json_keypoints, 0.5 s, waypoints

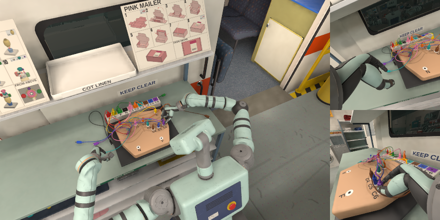R 570 -3 77, -43 65 -63, 81 58 4, 2, tips 15 29 103, 13 48 105, 5 38 53. L 428 364 200, 9 -42 -91, -98 -20 0, 16, tips 13 -19 104, 13 -59 105, 5 -36 62. Base. Camera -135 322 1096, 58 -28 -76, -44 -90 -2
{"right": {"points": [621.6, -80.7, 152.2, 560.7, -9.5, 76.5, 578.4, 3.2, 77.3], "thumb": [14.5, 28.9, 103.4], "index": [13.4, 48.4, 105.0], "middle": [5.5, 38.2, 52.7]}, "left": {"points": [417.4, 413.5, 308.6, 409.9, 360.0, 199.9, 445.5, 367.4, 199.9], "thumb": [12.7, -18.9, 104.1], "index": [12.5, -59.2, 105.0], "middle": [5.3, -36.5, 62.0]}, "base": [0.0, 0.0, 0.000]}

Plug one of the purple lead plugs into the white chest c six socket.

{"right": {"points": [619.5, -79.3, 149.7, 559.2, -7.7, 73.9, 575.4, 3.9, 74.6], "thumb": [18.5, 64.9, 81.6], "index": [22.5, 12.0, 80.1]}, "left": {"points": [417.6, 413.4, 308.8, 410.1, 360.0, 200.1, 445.6, 367.3, 200.0], "thumb": [12.6, -19.0, 104.1], "index": [12.4, -58.7, 105.0], "middle": [5.3, -36.6, 62.0]}}
